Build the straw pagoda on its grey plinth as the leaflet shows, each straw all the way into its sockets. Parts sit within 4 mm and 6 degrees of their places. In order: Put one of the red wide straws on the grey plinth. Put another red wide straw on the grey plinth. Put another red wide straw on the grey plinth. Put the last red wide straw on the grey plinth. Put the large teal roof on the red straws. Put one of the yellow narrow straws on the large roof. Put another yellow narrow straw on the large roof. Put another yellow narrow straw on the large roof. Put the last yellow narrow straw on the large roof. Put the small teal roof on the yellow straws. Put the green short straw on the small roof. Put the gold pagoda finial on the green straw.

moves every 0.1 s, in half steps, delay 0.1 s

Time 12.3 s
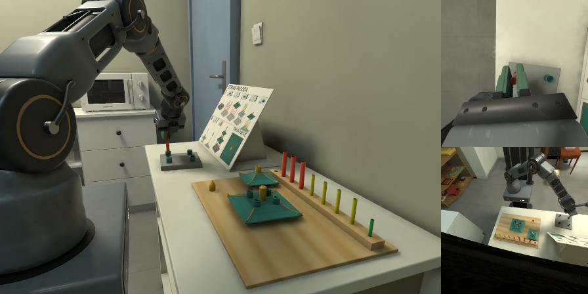C516 R453558494471580553588500548011e453474398

hold
R500502500500500500515
hold
hold
hold
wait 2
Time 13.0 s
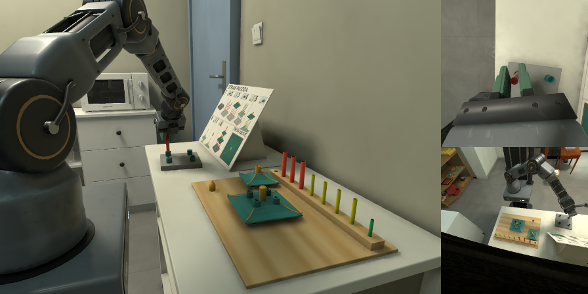C516 R453559494471580553588500548026e453475398

R500490500
R500472500
R502458498
R507454495
R524460487
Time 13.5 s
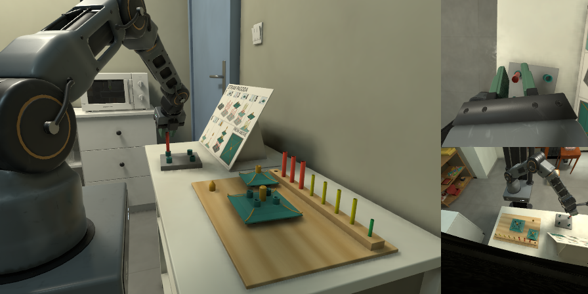C516 R453553494471580553588500548026e453471395

R548462474
R572470459
R588478449
R596486447
R596492445
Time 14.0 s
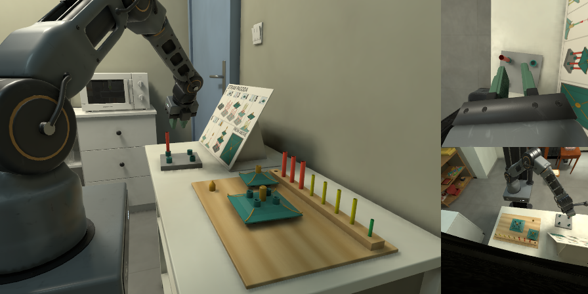C516 R469545485471580553588500548026e460465388

R596496445
R598496445
R598498445
R596502445
R599504443
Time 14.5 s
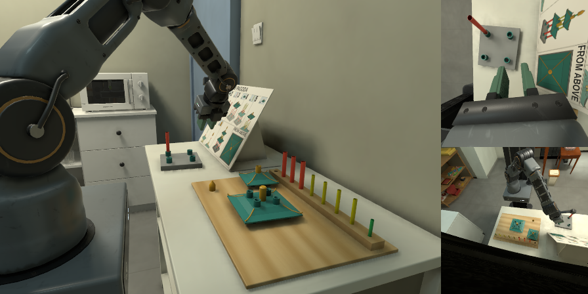C516 R495544470471580553588500548026e471463381

R598504445
R596506447
R598508445
R597510443
R596512445
